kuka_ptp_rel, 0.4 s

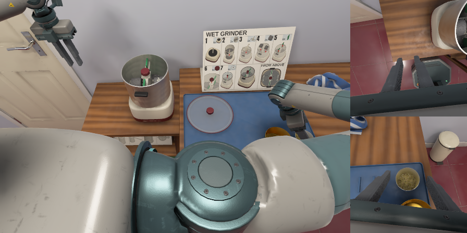R joints 79 80 -114 109 -131 89 -36, 386 -692 90, -14 -63 -77, -97 22 0, 90. L joints 93 43 -88 99 -88 93 -124, 623 245 286, 0 0 -100, 0 -100 0, 29. Torso joints 793. Base. Camera 26 -210 767, 55 6 -83, 1 -100 -6

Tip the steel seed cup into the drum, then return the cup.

R: PTP_REL {A1 -4.21, A2 -3.19, A3 -1.35, A4 -3.67, A5 -1.24, A6 -4.28, A7 3.33}
